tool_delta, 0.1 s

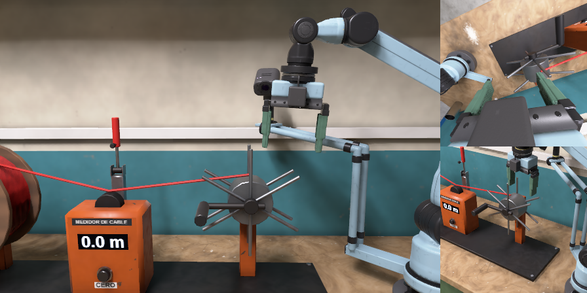R 144 89 641, -5 100 8, -98 -7 19, 94. Camera 440, 0 15 99, 100 1 0

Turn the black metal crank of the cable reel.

R507505500496499517495
